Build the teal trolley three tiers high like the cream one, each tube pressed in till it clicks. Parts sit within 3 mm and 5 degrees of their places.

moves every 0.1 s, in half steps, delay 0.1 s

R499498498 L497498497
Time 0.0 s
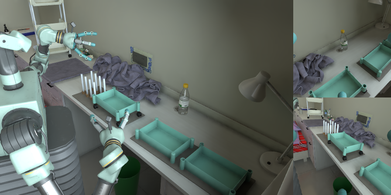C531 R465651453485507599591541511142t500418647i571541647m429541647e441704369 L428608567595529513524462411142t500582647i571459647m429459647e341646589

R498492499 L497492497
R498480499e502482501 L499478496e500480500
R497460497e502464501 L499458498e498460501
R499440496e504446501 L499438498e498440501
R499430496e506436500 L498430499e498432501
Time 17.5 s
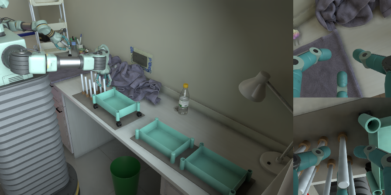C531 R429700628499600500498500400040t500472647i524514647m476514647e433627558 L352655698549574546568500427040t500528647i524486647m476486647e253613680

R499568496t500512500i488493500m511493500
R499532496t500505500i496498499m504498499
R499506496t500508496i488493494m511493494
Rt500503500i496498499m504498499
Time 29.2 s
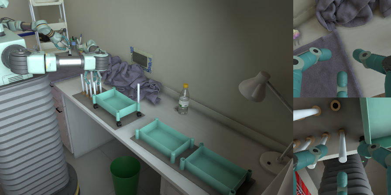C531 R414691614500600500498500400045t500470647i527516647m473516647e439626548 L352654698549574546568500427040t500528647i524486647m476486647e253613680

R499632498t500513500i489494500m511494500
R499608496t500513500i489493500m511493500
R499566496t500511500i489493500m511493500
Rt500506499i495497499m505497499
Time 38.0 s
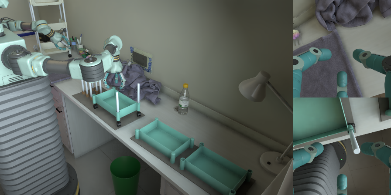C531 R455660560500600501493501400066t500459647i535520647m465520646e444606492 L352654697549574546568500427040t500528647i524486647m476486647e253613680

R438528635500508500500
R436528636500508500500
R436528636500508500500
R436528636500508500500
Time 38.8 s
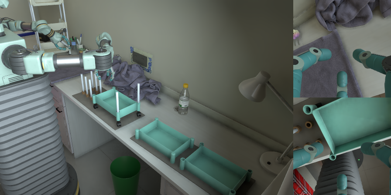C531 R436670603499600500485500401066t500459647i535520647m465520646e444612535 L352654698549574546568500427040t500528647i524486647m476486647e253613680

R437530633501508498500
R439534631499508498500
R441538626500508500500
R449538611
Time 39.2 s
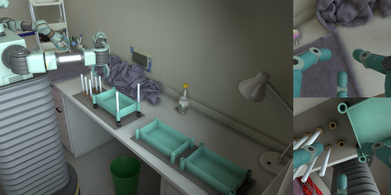C531 R428674621500600500481500402066t500459647i535520647m465520646e438614551 L352654698549574546568500427040t500528647i524486647m476486647e253613680

R459534587502504499500
R474522552
hold
hold
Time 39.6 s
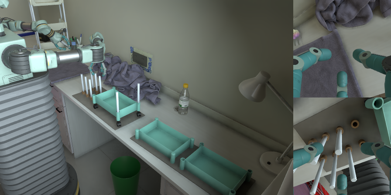C531 R420680637500600499479499402066t500459647i535520647m465520646e429618567 L352655698549574545568500427040t500528647i524486647m476486647e253613680

hold
hold
hold
hold
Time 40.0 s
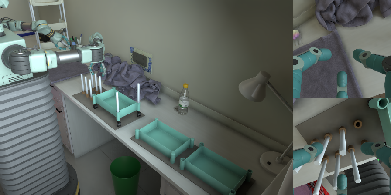C531 R420680638500600500478500402066t500459647i535520647m465520646e428618568 L352654698549574546568500427040t500528647i524486647m476486647e253613680

R501542496t500507500i494497500m506497500
R501588496t500512500i489494500m510494500e487568504
R501632496t500512500m510494500
R501646496t500513500i489494500m510494500
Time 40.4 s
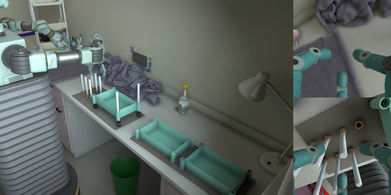C531 R420685638500600500478500402056t500465647i531518647m469518647e428621568 L352654698549574546568500427040t500528647i524486647m476486647e253613680

R501632496t500513500i489494500m510494500
R501608496t500513500i489494500m510494500
R499566496t500513500i489493500m511494500
R499530496t500506500i495497500m510495500
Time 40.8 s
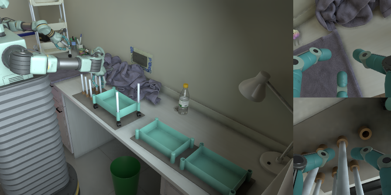C531 R420708638500600500478500402023t500482647i517510647m482510647e424637568 L352654698549574546568500427040t500528647i524486647m476486647e253613680

R499504496t500505500i495497500m505498500
R500500494t500502499i498499499m501499499
R501500496t500508496i489494494m508495495
Rt500514492i482489488m516491489
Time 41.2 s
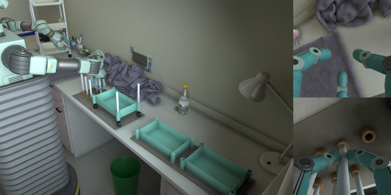C531 R420709638500600500479500402012t500488647i513508647m488507647e424637568 L352654698549574546568500427040t500528647i524486647m476486647e253613680

Rt500516491i480488487m518490488
Rt500517490i479487485m520489486
Rt500518490i477487484m521488486
hold
hold
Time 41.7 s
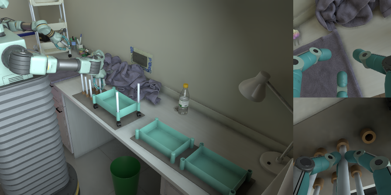C531 R420710638500600500478500402007t500490646i511507646m490506645e424637568 L352654698549574546568500427040t500528647i524486647m476486647e253613680

R501468496t500517490i478487485m520489486
R503434495t500516490i479487485
R512390490t500513492i482489488m516491489
R524366482500496500500t500510495i486492492m512494493
R547362469501490502500
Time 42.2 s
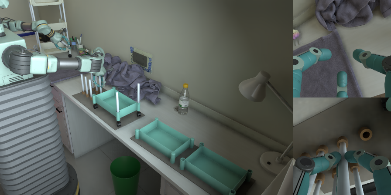C531 R421703638500600500478500402007t500490646i511507646m489506645e426633568 L352655698549574545568500427040t500528647i524486647m476486647e253613680

R572372456501484502500i486492491
R594392445499482502500t500511494
R607414439498480501500
R602452443498482501500e525470459
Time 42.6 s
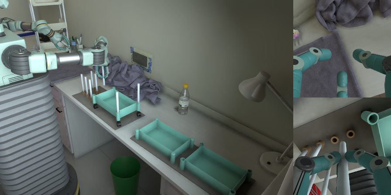C531 R430683633500600500485500401008t500489646i511507646m489506646e433619562 L352654698549574546568500427040t500528647i524486647m476486647e253613680

R585488450500486500500t500510495i487492492m512494493e519494467
R554508465500490500500e510508478
Re503510491
hold
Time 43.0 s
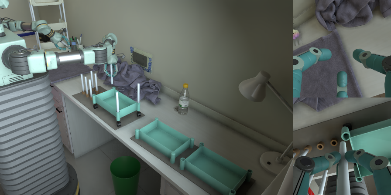C531 R444678625499600500493500400008t500489646i511507646m489506646e437615555 L352654698549574546568500427040t500528647i524486647m476486647e253613680

Rm511494493
hold
hold
hold
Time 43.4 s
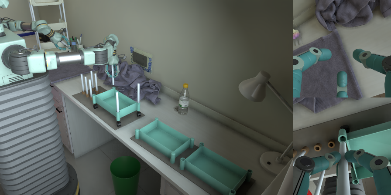C531 R446679624500600500494500400008t500489646i511507646m489506646e437616554 L352654698549574546568500427040t500528647i524486647m476486647e253613680

hold
R501498496
hold
R501498496
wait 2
R499518498
R499536498502500499500
R499546498
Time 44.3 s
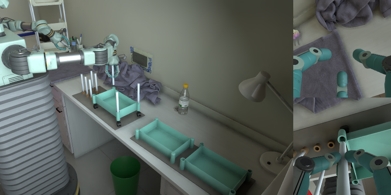C531 R446680624500600500494500400008t500489646i511507646m489506646e437617554 L352654698549574546568500427040t500528647i524486647m476486647e253613680

R499540498
hold
R499510496
hold
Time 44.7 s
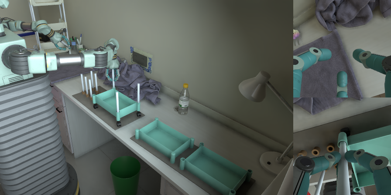C531 R446686625500600500494500400008t500489646i511507646m489506646e437620554 L352654698549574546568500427040t500528647i524486647m476486647e253613680

hold
hold
R499512496
R499526496
R499536496
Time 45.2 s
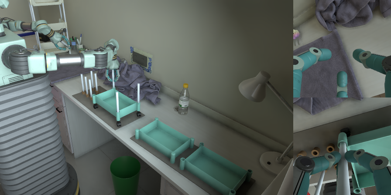C531 R446686625500600500494500400008t500489646i511507646m489506646e437621554 L352654698549574546568500427040t500528647i524486647m476486647e253613680

R499538496
R499532498
R499528498
R499528496t500511494i485491491m514493492
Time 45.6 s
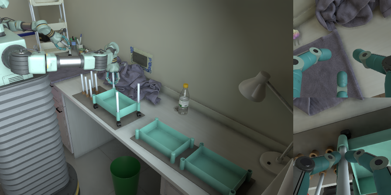C531 R446691625500600501494501400008t500490646i511507646m489506645e436624555 L352654698549574546568500427040t500528647i524486647m476486647e253613680

R498530494500500500500t500513493i483489489m516492490
R498532494t500515491i480488486m518490488
Rm519489487
Rt500515491
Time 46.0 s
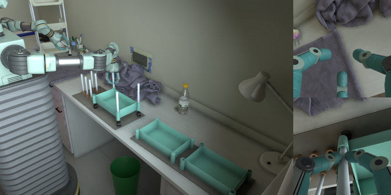C531 R446692625501600501494501400007t500490646i511507646m489506645e436624555 L351654697549574546568500427040t500528647i524486647m476486647e254613680

Rt500516490i478487484m520488486
Rt500517490i478486484m521488485
Ri477486484
R498518492t500509495i488493493m511493493
R498502492t500499500i499500500m500500501
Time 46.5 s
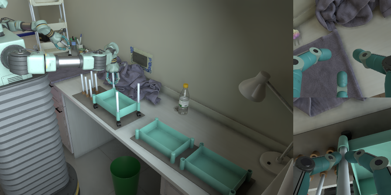C531 R446692625501600501494501400007t500490645i511507646m489506645e435624555 L352654698549574546568500427040t500528647i524486647m476486647e254613680

R498488492t500498500i501501500m499501500
R498478494t500498500i502501500m498501500
R498460494t500497499i503502499m497502499
R498436494t500491500i507504500m493504500
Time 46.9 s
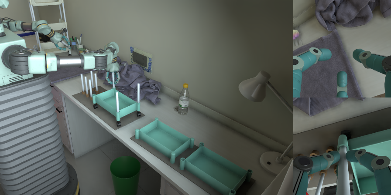C531 R446690625500600500494500400013t500487646i513508646m487507646e436623554 L352655698549574545568500427040t500528647i524486647m476486647e253613680

R498408494t500482500i514508500m485509500
R496384495t500476501i520511501m479512501
R499374496t500480501i517509500m483510501
R499378498
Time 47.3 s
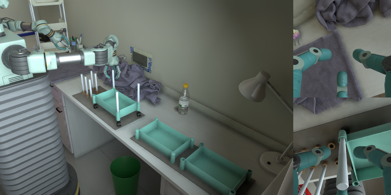C531 R446677625500600501494501400049t500467646i528516647m472516646e437616554 L352654698549574546568500427040t500528647i524486647m476486647e253613680

R489400497500502500500t500495500
R468428497500504500500i502501500
R436466496500506500500
R407504496500510500500e498522509
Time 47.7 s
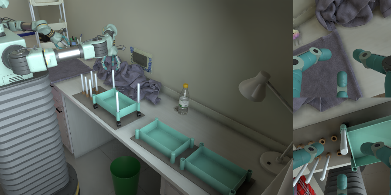C531 R444662625501600501493501400065t500459647i535520646m465520647e437605553 L352654698549574546568500427040t500528647i524486647m476486647e253613680

R386536496498512501500e497544509
R376556497498516501500
R374564498500516500500
R376568497500516500500
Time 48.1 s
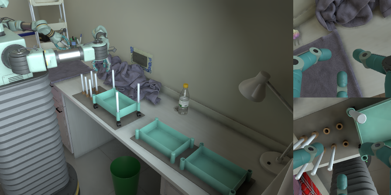C531 R427667625501600500487500401065t500459647i535520646m465520647e437609554 L352654698549574546568500427040t500528647i524486647m476486647e253613680

R384566497501512502500
R399562497501510502500
R425548495501508502500
R455528497
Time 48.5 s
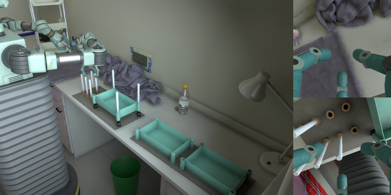C531 R409678624501600500480500402065t500459647i535520646m465520647e435618558 L352654698549574546568500427040t500528647i524486647m476486647e253613680

hold
hold
hold
hold
R499544496t500508500i493496500m507496500
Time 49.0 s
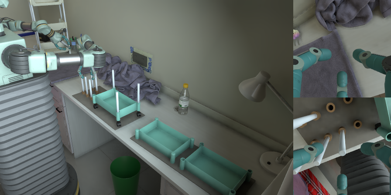C531 R405680624500600500478500402065t500459647i535520646m465520647e433622560 L352654698549574546568500427040t500528647i524486647m476486647e253613680

R499590496t500512500i490494500m510494500
R499634496t500512500i490494500m510494500
R501644498t500512500i490494500m510494500
R501632498500500500500t500512500i490494500m510494500
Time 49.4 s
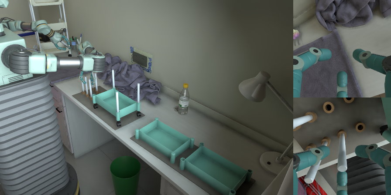C531 R405694624500600500478500402044t500471647i526515647m474515647e432628559 L352654698549574546568500427040t500528647i524486647m476486647e253613680

R499608496t500512500i490494500m511494500
R499566496t500512500i489494500m511494500
Rt500505500i490495500m509495500
R499504498t500505500i495497500m505497500
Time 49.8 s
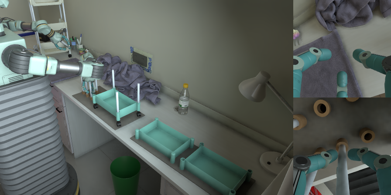C531 R405710625500600500478500402017t500485647i515509647m485508647e429640559 L352654698549574546568500427040t500528647i524486647m476486647e253613680

R501500496t500503499i496498498m504498498
R501500496t500512494i486492491m513492491
Rt500519489i477487483m522487483
Rt500519489i477487483m522488484
